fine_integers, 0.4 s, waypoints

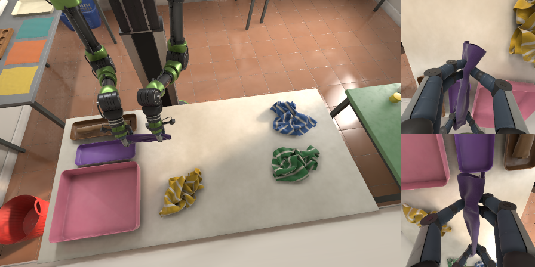R 534 -99 212, -2 0 -100, -100 -1 2, 10, tips 0 -14 144, 12 15 146, -12 12 145. L 533 57 212, -4 0 -100, 100 1 -4, 2, tips 0 8 144, 12 -10 147, -12 -11 146. Base. Camera 965 207 1057, -44 5 -90, 14 99 -1
53364,-9859,21222,22201,-22066,-273,1025,0,-1374,14392,1151,1530,14596,-1152,1192,14495,53292,5665,21193,-21933,-22092,511,163,0,810,14356,1152,-1037,14651,-1151,-1090,14636,0,0,0

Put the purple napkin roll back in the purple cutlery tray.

53324,-9886,21252,22157,-22050,-176,0,0,-453,14038,1152,622,14290,-1151,651,14292,53249,5615,21208,-21889,-22056,395,0,0,-119,13925,1151,-54,14253,-1152,-112,14219,-312,-1893,15
